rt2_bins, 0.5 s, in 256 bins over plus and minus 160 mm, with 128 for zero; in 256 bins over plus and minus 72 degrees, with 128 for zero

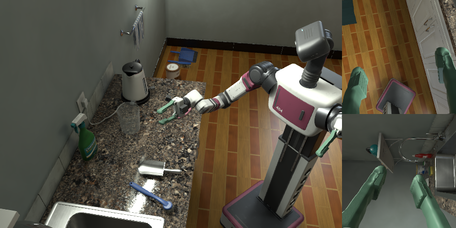R 559 -326 296, 98 15 9, 5 27 -96, 38. L 295 296 450, 53 20 -83, 67 -70 26, 100. Camera 1074 493 1243, -41 -59 -69, -82 58 -1

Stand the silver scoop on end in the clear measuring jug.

0 152 158 63 83 155 126 157 128 128 128 128 128 128 0
